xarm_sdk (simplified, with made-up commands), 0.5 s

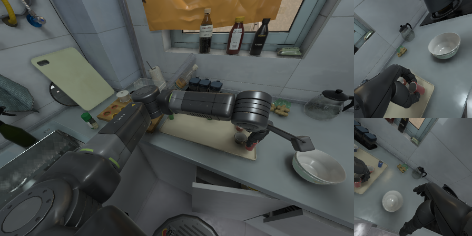R 444 -257 1054, 0 0 -100, 100 0 0, 96, tips 15 -12 123, 21 106 124, 4 106 125, -13 107 122, -28 104 102. L 479 -37 893, 0 0 -100, -91 41 0, 24, tips 16 -28 124, 24 -67 125, 6 -66 126, -10 -41 57, -21 -40 52. Base. Head 32 37. Camera 147 43 1272, 58 42 -70, 52 -85 -8
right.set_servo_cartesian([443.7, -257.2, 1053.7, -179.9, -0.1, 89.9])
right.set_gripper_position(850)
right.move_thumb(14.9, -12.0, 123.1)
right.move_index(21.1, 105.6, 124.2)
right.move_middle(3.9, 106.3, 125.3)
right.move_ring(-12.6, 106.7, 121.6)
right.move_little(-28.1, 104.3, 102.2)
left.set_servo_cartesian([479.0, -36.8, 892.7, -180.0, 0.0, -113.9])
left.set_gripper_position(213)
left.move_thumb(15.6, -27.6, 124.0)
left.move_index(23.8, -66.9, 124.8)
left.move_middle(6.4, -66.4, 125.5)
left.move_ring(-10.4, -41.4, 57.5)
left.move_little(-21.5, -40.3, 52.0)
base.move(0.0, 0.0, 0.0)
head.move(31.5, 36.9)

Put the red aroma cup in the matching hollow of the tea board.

right.set_servo_cartesian([443.5, -256.4, 1054.0, -179.9, 0.0, 89.9])
left.set_servo_cartesian([469.8, 85.1, 907.1, -180.2, 0.3, -105.9])
left.set_gripper_position(83)
left.move_thumb(15.6, -35.6, 122.0)
left.move_index(23.3, -63.8, 124.1)
left.move_middle(6.3, -62.0, 124.2)
left.move_ring(-10.2, -42.3, 56.6)
left.move_little(-21.1, -40.4, 51.8)
base.move(0.1, 0.2, 0.0)
